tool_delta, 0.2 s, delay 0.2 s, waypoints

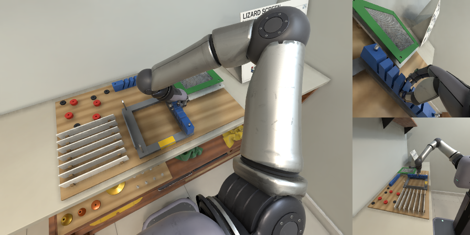R 3 467 373, -1 100 0, 90 1 44, 23, tips 13 21 105, 20 57 105, 5 57 105, -9 37 47. Base. Head -27 56. Camera 1414, 0 83 56, 100 0 0

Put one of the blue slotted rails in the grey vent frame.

R500500508500500500485t501514496i499493498m500493498r500500500 B500500500
